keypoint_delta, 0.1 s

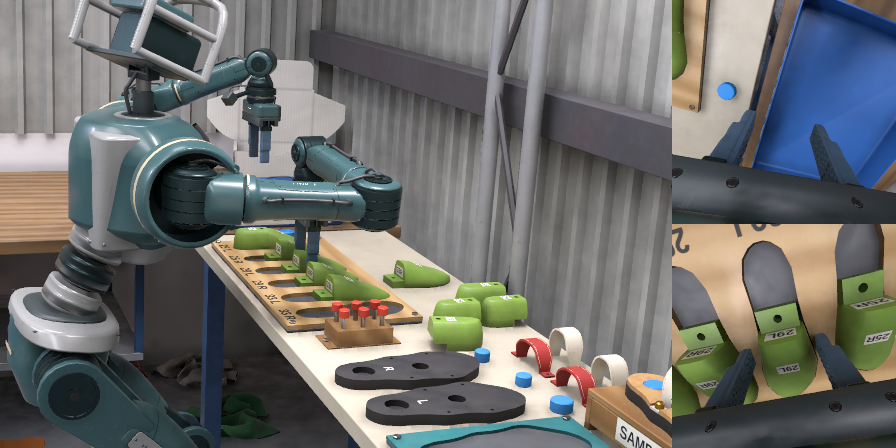R -28 591 2078, 0 100 0, -33 0 94, 66. L -151 463 2445, 1 100 0, -41 0 91, 60. Base. Camera 633, 1 24 97, 100 -5 0

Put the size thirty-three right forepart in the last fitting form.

R515466498503500490496500511 L500500500 B500500500
